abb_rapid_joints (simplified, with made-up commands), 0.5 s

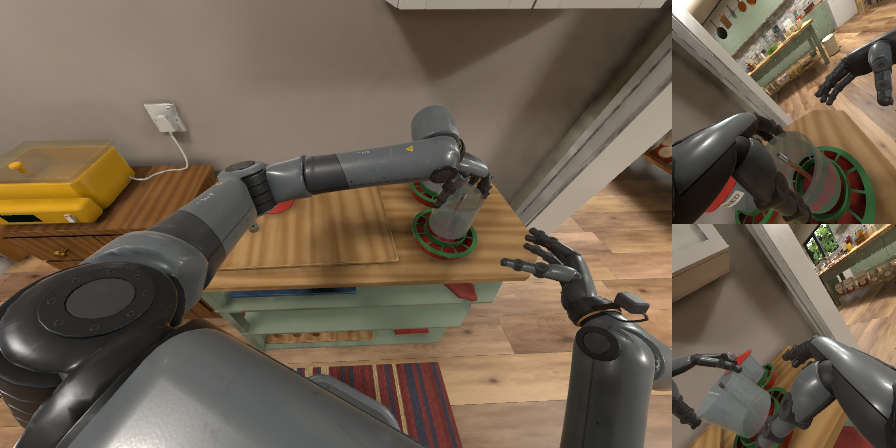R joints -12 13 4 130 45 -45 54, 548 -219 897, 46 85 -26, 88 -48 0, 96, tips 17 -13 122, 29 106 123, 6 107 125, -18 107 121. L joints 64 35 -55 98 58 -59 20, 624 -72 929, 10 -9 -99, -62 77 -14, 96, tips 17 12 122, 29 -104 124, 6 -104 125, -17 -99 121. Torso joints 556. Base. Head 25 49. Camera 121 33 1312, 59 27 -76, 42 -91 0
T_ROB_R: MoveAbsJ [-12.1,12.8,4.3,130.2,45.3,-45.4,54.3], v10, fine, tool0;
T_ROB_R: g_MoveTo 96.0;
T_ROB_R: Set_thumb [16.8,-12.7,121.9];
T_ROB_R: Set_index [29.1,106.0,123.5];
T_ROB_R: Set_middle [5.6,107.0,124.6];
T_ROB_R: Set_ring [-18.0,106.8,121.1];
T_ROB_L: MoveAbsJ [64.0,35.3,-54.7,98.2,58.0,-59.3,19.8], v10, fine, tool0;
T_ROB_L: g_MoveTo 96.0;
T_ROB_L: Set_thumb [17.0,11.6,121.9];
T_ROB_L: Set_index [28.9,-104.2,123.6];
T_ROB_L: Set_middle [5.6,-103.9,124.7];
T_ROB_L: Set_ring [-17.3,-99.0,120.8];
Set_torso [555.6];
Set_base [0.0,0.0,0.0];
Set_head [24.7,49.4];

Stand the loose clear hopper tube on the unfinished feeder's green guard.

T_ROB_L: MoveAbsJ [63.2,35.3,-54.5,98.0,58.5,-58.6,19.5], v10, fine, tool0;
T_ROB_L: g_MoveTo 83.6;
T_ROB_L: Set_thumb [17.0,-4.7,125.0];
T_ROB_L: Set_index [28.5,-94.3,126.1];
T_ROB_L: Set_middle [5.6,-93.4,125.5];
T_ROB_L: Set_ring [-17.4,-99.1,120.8];
